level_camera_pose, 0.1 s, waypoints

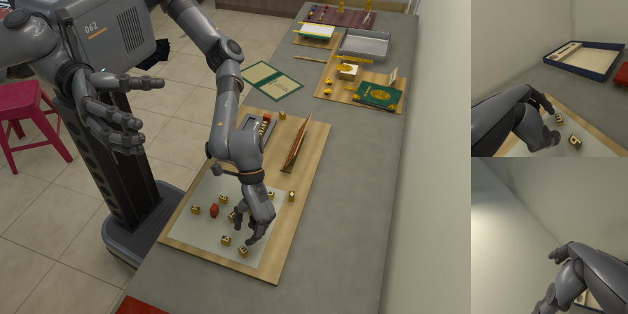R -149 327 421, 99 12 -11, -11 -4 -99, 96, tips 17 -13 122, 29 106 123, 6 107 125, -18 107 121. L -13 776 472, -37 91 -18, -66 -12 74, 18, tips 16 -23 123, 26 -70 125, 6 -44 74, -13 -40 67. Camera 849, -3 73 69, 100 5 0
R463582355599512489489496401096t500500500i500500500m500500500r500500500 L497694368463591482434488574018t500500500i500500500m500500500r500500500

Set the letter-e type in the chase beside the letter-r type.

L496696363466591477426488566018t500499500i499500500r500500499
